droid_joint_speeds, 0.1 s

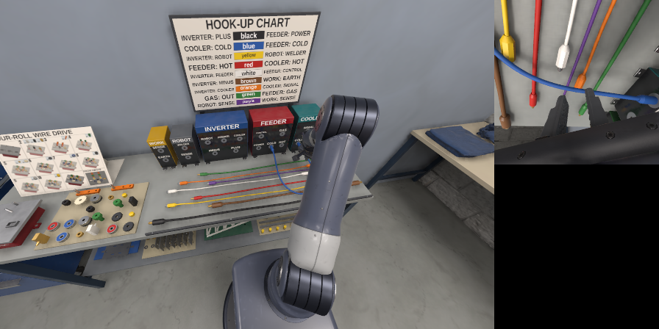R joints 23 46 82 -23 33 49, 560 -268 91, 24 -34 -91, 82 58 1, 28. Torso joints 574. Base. Head -8 48. Camera 19 142 718, 66 -9 -74, -14 -99 0

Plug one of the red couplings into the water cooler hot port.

[0.11, 0.05, -0.06, -0.20, 0.19, 0.68, 0.75, 0.000, 0.000, 0.000, 0.00, 0.00, 0.00]
